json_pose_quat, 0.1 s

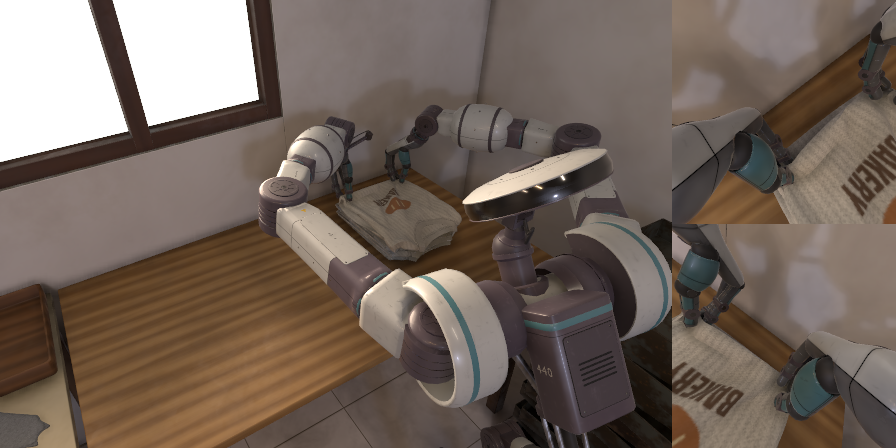R 939 -164 95, -14 5 -99, 93 36 -12, 12, tips 22 41 153, 30 74 155, 6 74 154. L 912 48 90, -41 -6 -91, -91 -6 41, 2, tips 22 -42 154, 32 -63 155, 5 -66 155. Base. Camera -379 565 962, 76 -28 -58, -37 -93 -3
{"right": {"position": [0.939, -0.164, 0.095], "rotation": [0.072, -0.566, -0.821, 0.020], "gripper": 0.012, "thumb": [0.022, 0.041, 0.153], "index": [0.030, 0.074, 0.155], "middle": [0.006, 0.074, 0.154]}, "left": {"position": [0.912, 0.048, 0.090], "rotation": [0.165, 0.716, -0.666, -0.131], "gripper": 0.002, "thumb": [0.022, -0.042, 0.154], "index": [0.032, -0.063, 0.155], "middle": [0.005, -0.066, 0.155]}, "base": [0.000, 0.000, 0.000]}

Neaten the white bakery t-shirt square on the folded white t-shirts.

{"right": {"position": [0.940, -0.164, 0.094], "gripper": 0.013, "thumb": [0.021, 0.042, 0.153], "middle": [0.006, 0.074, 0.155]}, "left": {"position": [0.917, 0.048, 0.091], "gripper": 0.000, "thumb": [0.025, -0.079, 0.139], "index": [0.028, -0.039, 0.144], "middle": [0.006, -0.054, 0.149]}}
